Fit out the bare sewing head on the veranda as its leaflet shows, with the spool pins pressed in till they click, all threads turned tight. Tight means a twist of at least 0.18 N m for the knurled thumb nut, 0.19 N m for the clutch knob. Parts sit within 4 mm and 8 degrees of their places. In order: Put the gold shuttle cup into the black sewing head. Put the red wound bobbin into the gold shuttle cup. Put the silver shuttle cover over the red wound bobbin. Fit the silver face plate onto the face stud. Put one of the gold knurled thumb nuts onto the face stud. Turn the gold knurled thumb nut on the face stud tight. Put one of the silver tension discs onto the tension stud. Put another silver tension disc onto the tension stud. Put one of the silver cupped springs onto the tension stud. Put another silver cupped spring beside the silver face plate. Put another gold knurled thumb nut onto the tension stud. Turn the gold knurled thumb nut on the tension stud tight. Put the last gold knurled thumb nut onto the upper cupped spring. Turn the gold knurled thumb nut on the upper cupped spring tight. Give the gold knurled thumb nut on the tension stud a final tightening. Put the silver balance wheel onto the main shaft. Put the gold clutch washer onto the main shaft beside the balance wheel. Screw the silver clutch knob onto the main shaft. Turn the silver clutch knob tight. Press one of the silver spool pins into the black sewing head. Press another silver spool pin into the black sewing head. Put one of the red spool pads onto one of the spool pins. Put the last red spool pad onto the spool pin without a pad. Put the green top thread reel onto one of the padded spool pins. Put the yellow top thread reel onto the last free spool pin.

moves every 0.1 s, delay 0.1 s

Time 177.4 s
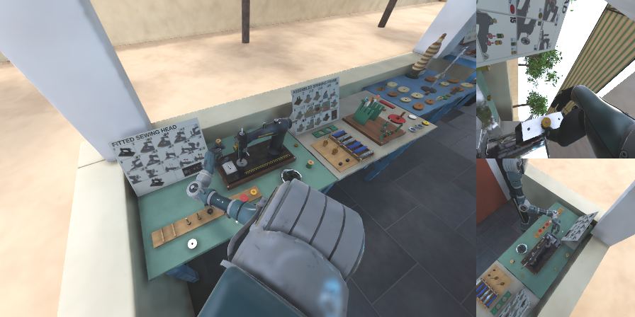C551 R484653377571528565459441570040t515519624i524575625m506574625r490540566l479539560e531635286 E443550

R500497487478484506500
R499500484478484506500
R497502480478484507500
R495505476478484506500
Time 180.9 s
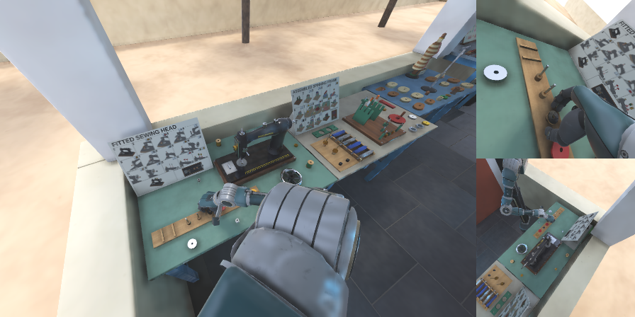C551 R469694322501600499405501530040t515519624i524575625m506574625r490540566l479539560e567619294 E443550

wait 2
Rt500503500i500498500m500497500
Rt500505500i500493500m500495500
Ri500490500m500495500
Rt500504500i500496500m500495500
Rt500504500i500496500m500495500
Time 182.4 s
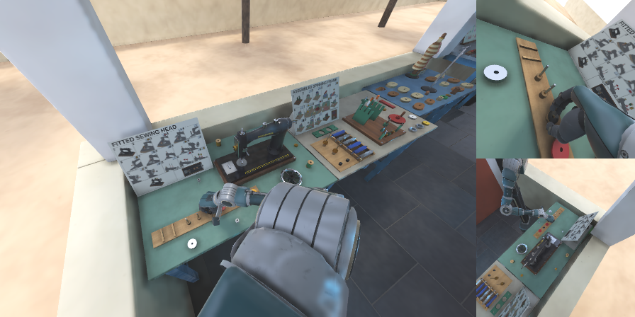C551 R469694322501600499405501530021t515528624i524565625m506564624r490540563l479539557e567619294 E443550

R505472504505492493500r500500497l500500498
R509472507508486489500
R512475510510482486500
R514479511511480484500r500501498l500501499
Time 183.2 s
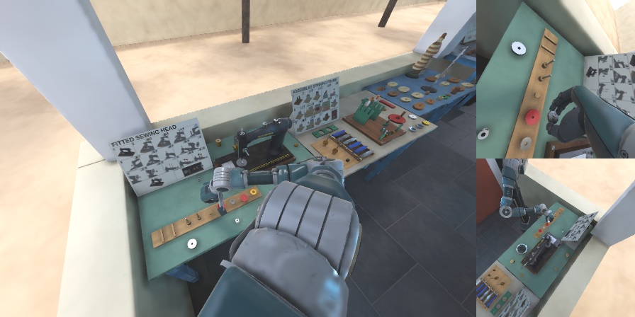C551 R478676330527592528405530495021t515528624i524564625m506564625r490541558l479540553e566603314 E443550

R517491510512479483500r500501501
R517491510511479483500m500498499r500500501l500500501
R517492510512480482500
R517492510512480482500
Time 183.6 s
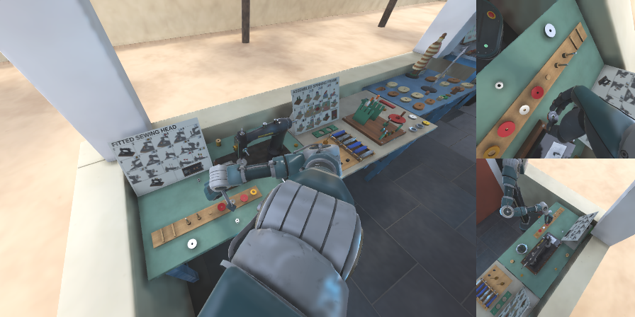C551 R485672336535577552420554474022t515528624i524565625m506565625r490542559l478540553e564596321 E443550

R518492510512479483500
R519492510511479483500
R520492510512480483500
R520492510512480483500
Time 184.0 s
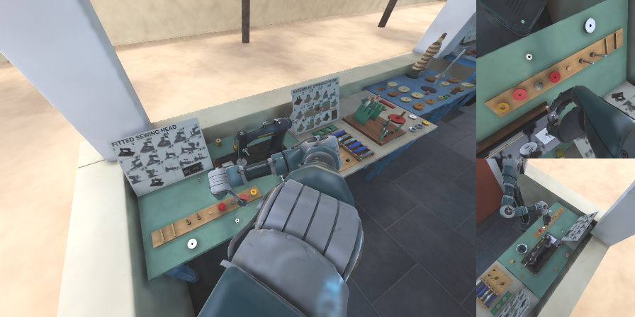C551 R494668342532555577449579464022t515528624i524565625m506564625r490542559l478540554e563591325 E443550

R520492509512480483500
R520492510512479483500t499505499
R521493510512479483500
R522493510512480482500
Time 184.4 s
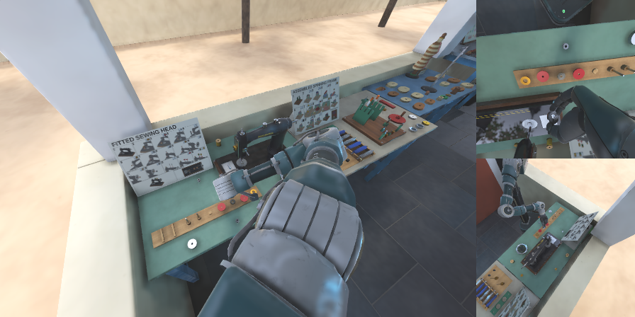C551 R501664348516534593481593469022t514528624i524565625m506565625r490542559l478540554e565585327 E443550

R522492510512480482500
R522492510512480483500
R522492512512480483500
R522492513512479483500
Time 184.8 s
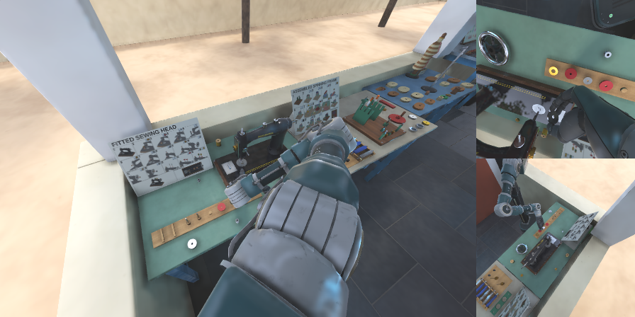C551 R510660353494516599512598485022t514528624i524565625m506565625r490542559l478540554e567578328 E443550

R521491516512479483500
R519491518512480483500
R515492522511482484500
R510493525509484486500
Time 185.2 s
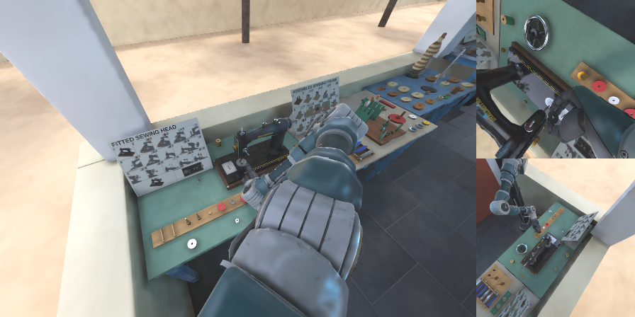C551 R516657359470505595534594506022t514528624i524565625m506565625r490542559l478540554e568571329 E443550

R503494525506488491500
R498496522504493495500
R496498513
hold
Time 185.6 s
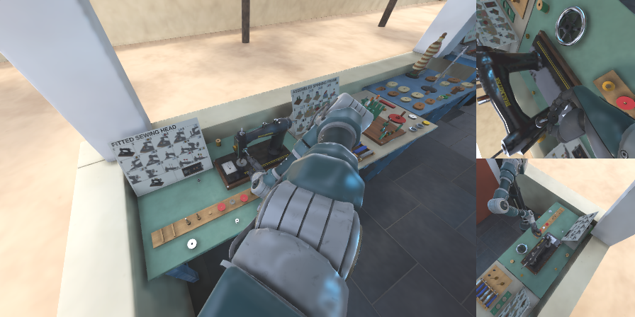C551 R518654369454501589544587522022t514528624i524565625m506565625r490542559l478540554e568565330 E443550

Rt501505499
hold
hold
hold
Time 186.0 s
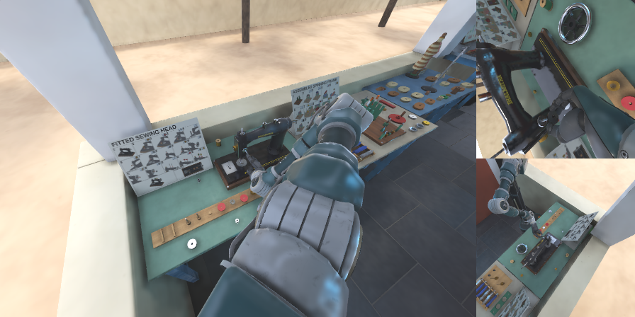C551 R517654371454501589545587523022t514528624i524565625m506565625r490542559l478540554e568566330 E443550

R499500501500502500500
R498499502501504500500
R498499503501504500500
R498500502
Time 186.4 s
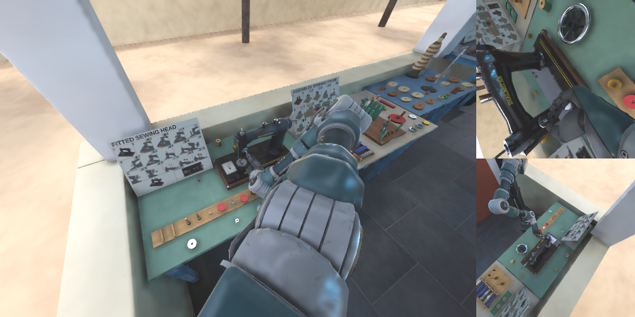C551 R517654372457500590545586522022t514528624i524565625m506565625r490542559l478540554e568567330 E443550

R498500502
R499499501
R499499501
R498499502
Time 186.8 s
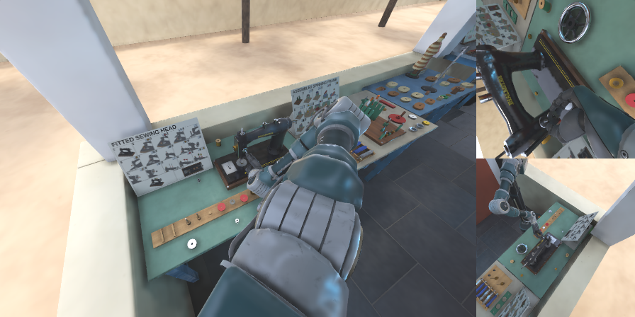C551 R516654373458500591546586521022t514528624i524565625m506565625r490542559l478540554e568568330 E443550

R496499506
R494499510
R493500513t501504499i500497499m500498500
R493500513
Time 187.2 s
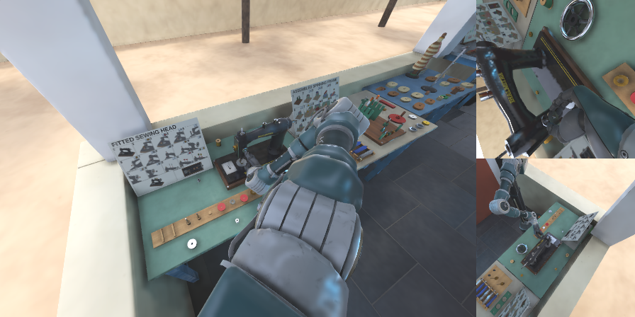C551 R514654376457500591546586521021t514528624i524565626m506564625r490542559l478540554e568568330 E443550

R494499512
R495499510t501505499
R497499505
hold
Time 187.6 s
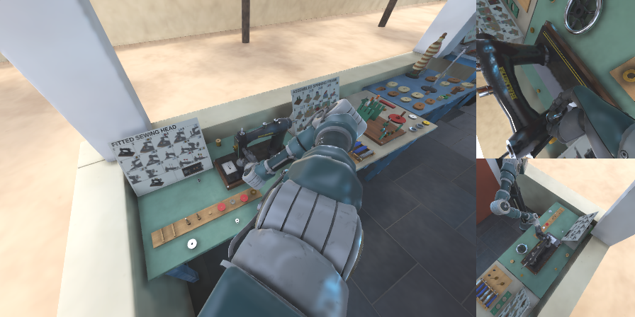C551 R512655381458500591546586521021t515527624i524564625m506563625r490542559l478540554e567570330 E443550

Rt501506499
hold
Rt501504500
Rt500501500i500499500m500499500
R500499499t500499500i500501500m500501500
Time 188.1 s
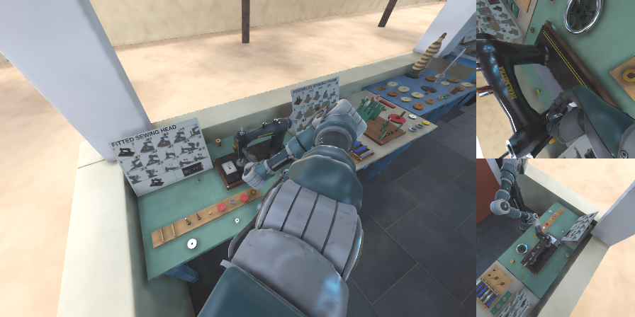C551 R512654381457500590546586521021t515528624i524564625m506564625r490542559l478540554e567570330 E443550

Rt500498500
Rt500498500i500502500m500502500
Rt500497500i500503500m500503500
R501499497t500494500i500506500m500508500r500500501l500500501
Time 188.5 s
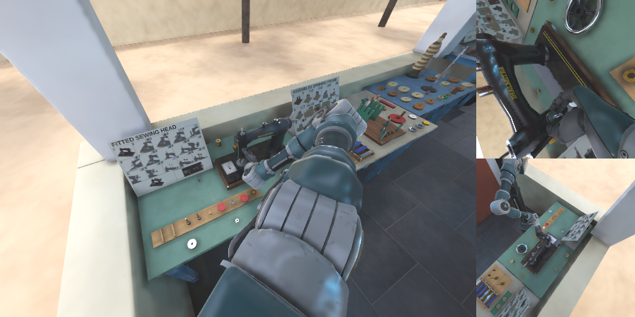C551 R512654381457500591546586521024t514526624i524566625m506565625r490542559l478540554e567570330 E443550

R505500489t501490500i500508500m500509500r500499503l501499502
R510500478t501494500r500499505l501498503
R514501467498500500500t501498500r500499505l501499503
R514501462496501499500t500501500r500499503
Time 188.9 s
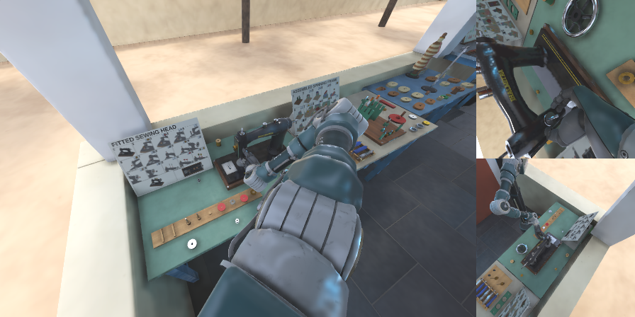C551 R515654375457501591546587521041t515518624i524574625m506574625r490540563l479539557e568567330 E443550

R508505464490503498500r500500502l500500502
R499509471484504497500
R491513479478506496500
R485515484475507495500l500500501
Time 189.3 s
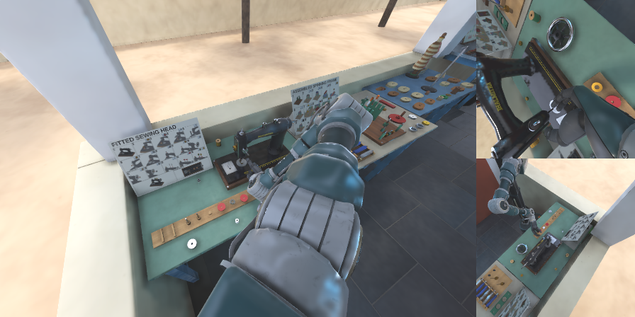C551 R518657363461514591548587507041t515519624i524574625m506575625r490540566l479539559e568565331 E443550

R481515486473507495500
R480514486472507495500
R480513487472507495500
R481512486471507495500
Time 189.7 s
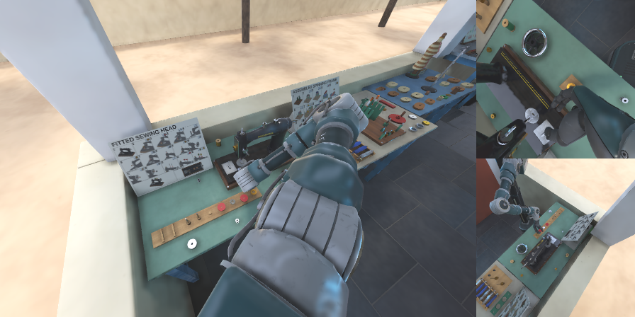C551 R511666356474554580554577466041t515519624i524574625m506575625r490540566l478539559e566568331 E443550

R482510484471507495500
R483508482472507495500
R484507480472507495500
R485507479472507495500
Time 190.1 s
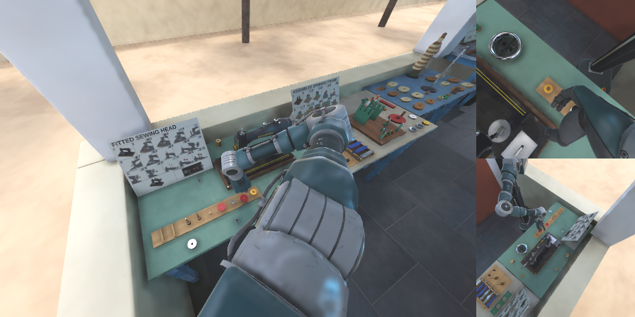C551 R504670350484580557554556437041t515519624i524575625m506575625r490540566l478539560e563575332 E443550

R485509479472507495500
R485511479472506495500
R487517480475506495500
R490522483479505496500
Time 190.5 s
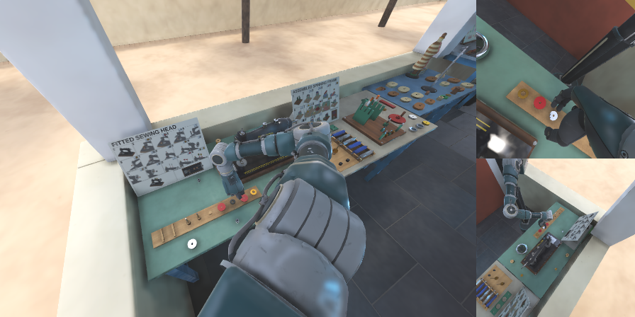C551 R498675340495597522550521416041t515519624i524574625m506575625r490540566l478539560e555587331 E443550

R494525488486503497500
R497522493493502498500
R499514496498501499500
hold
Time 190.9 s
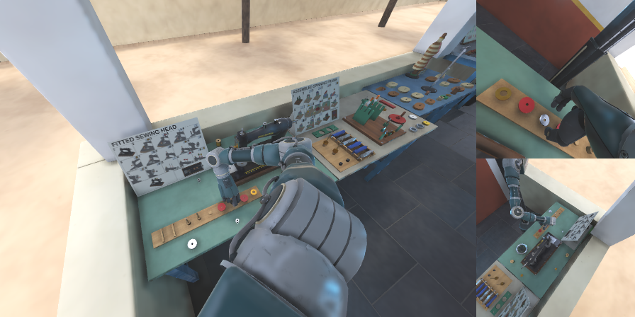C551 R496685334500600499546499411041t515519624i524574625m506575625r490540566l478539560e546599328 E443550

hold
hold
R501499499500500500500
hold
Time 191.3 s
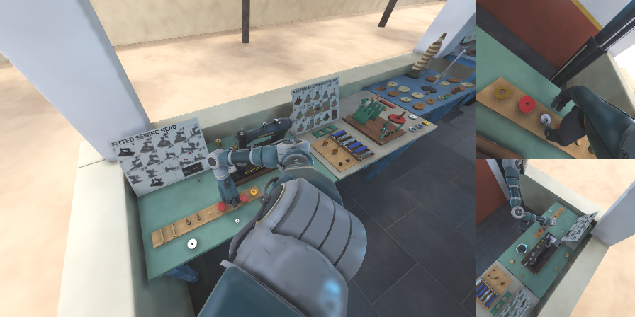C551 R495686334500600499546499411041t515519624i524574625m506575625r490540566l478539560e546599328 E443550

hold
hold
hold
hold
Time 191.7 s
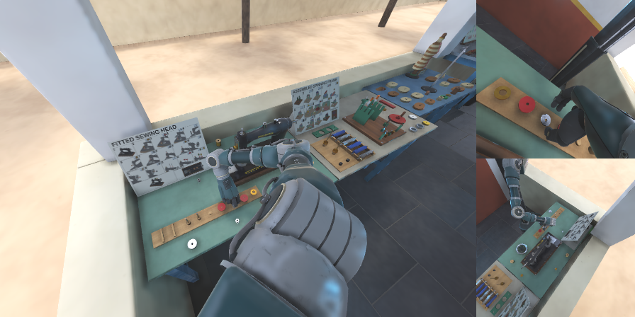C551 R496686334500600499546499411041t515519624i524575625m506575625r490540566l478539560e546599328 E443550

hold
R500508499
R500517499
R500520498
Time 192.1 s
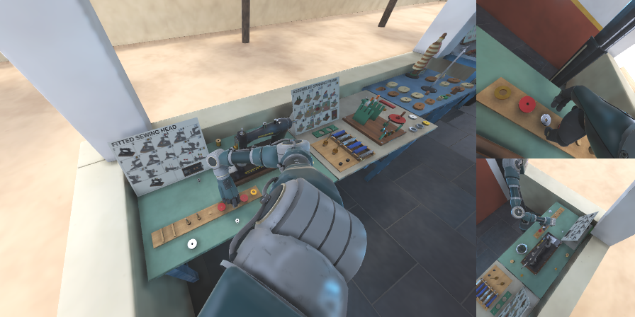C551 R496687334500600499546499411041t515519624i524574625m506575625r490540566l478539560e545600327 E443550

R500517499
R500511499
hold
hold
